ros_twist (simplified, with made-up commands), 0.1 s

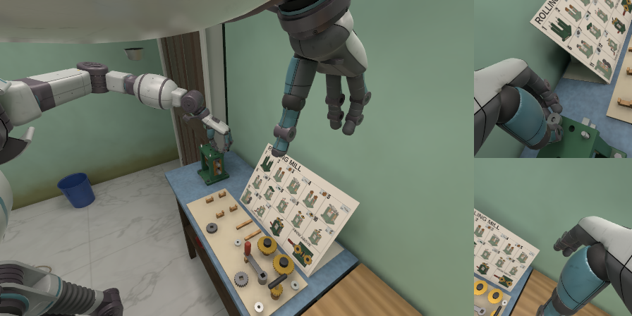R 578 -381 566, 0 0 -100, 100 0 0, 119, tips 21 -14 152, 30 130 154, 6 130 155. L 727 217 188, 1 0 -100, -73 68 -1, 17, tips 21 -38 153, 34 -76 155, 10 -76 155. Camera 311 -566 721, 46 70 -56, 83 -55 -1

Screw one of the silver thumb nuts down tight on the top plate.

right_twist: {linear: {x: 0.001, y: 0.000, z: 0.000}, angular: {x: 0.00, y: 0.00, z: 0.00}}
right_gripper: {position: 0.119}
right_thumb: {thumb_x: 0.000, thumb_y: 0.000, thumb_z: 0.000}
right_index: {index_x: 0.000, index_y: 0.000, index_z: 0.000}
right_middle: {middle_x: 0.000, middle_y: 0.000, middle_z: 0.000}
left_twist: {linear: {x: 0.005, y: 0.002, z: 0.000}, angular: {x: 0.02, y: 0.01, z: -1.16}}
left_gripper: {position: 0.002}
left_thumb: {thumb_x: 0.000, thumb_y: 0.000, thumb_z: 0.000}
left_index: {index_x: 0.000, index_y: 0.000, index_z: 0.000}
left_middle: {middle_x: 0.000, middle_y: 0.000, middle_z: 0.000}
